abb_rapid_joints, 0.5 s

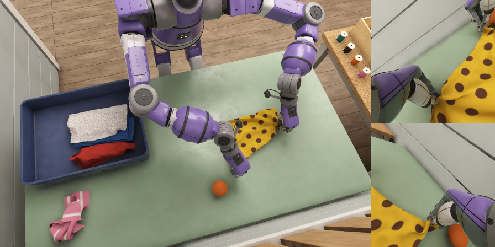R joints 109 11 -99 72 55 -50 52, 621 72 54, 0 0 -100, 91 41 0, 0, tips 11 46 124, 21 49 125, 2 50 127, -12 47 122. L joints 65 71 -54 115 40 -58 55, 500 314 39, 0 0 -100, -100 -8 0, 0, tips 13 -39 125, 20 -51 126, 3 -50 125, -13 -47 122. Torso joints 406. Base. Camera 766 -184 1040, -36 10 -93, 25 97 1
T_ROB_R: MoveAbsJ [109.0,10.7,-98.6,72.2,55.4,-50.5,51.7], vmax, fine, tool0;
T_ROB_R: g_MoveTo 0.0;
T_ROB_R: Set_thumb [11.5,46.0,124.3];
T_ROB_R: Set_index [21.3,49.3,125.3];
T_ROB_R: Set_middle [1.5,50.3,126.8];
T_ROB_R: Set_ring [-12.4,46.9,121.8];
T_ROB_L: MoveAbsJ [65.2,71.3,-54.1,114.7,40.2,-58.0,54.7], vmax, fine, tool0;
T_ROB_L: g_MoveTo 0.0;
T_ROB_L: Set_thumb [13.4,-38.9,125.0];
T_ROB_L: Set_index [19.6,-51.1,125.8];
T_ROB_L: Set_middle [3.5,-49.6,125.0];
T_ROB_L: Set_ring [-12.8,-46.9,121.9];
Set_torso [406.2];
Set_base [0.0,0.0,0.0];

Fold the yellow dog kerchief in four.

T_ROB_R: MoveAbsJ [111.0,9.5,-96.7,68.9,59.6,-51.7,46.9], vmax, fine, tool0;
T_ROB_R: Set_thumb [18.0,72.8,112.1];
T_ROB_R: Set_index [18.8,32.0,117.2];
T_ROB_R: Set_middle [4.5,40.4,120.7];
T_ROB_L: MoveAbsJ [66.4,71.5,-53.4,114.5,42.1,-58.8,53.2], vmax, fine, tool0;
T_ROB_L: Set_thumb [17.9,-68.0,111.6];
T_ROB_L: Set_index [19.5,-32.5,117.7];
T_ROB_L: Set_middle [4.5,-42.9,121.4];
T_ROB_L: Set_ring [-12.7,-47.7,121.8];
Set_base [0.1,-0.1,0.0];
